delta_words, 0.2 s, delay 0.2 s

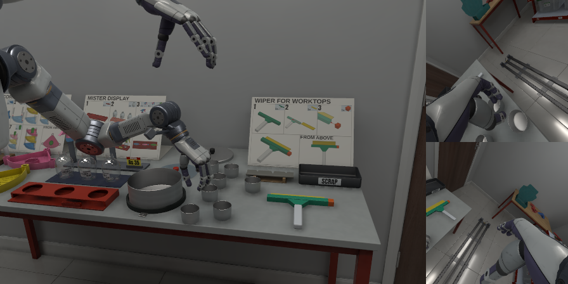R -63 75 734, 0 100 0, 98 0 -20, 96, tips 15 -12 123, 21 106 124, 4 106 125, -13 107 122, -28 104 102. L -69 450 933, -3 100 2, -88 -4 47, 25, tips 15 -27 124, 24 -67 125, 6 -67 125, -10 -40 66, -21 -39 60. Base. Camera 583, -1 33 95, 100 4 0

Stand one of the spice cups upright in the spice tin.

R right 0 L right 1 down 26 away 1 tipaway 0 close 1t500500500i500500500m500499500r500500500l500500500
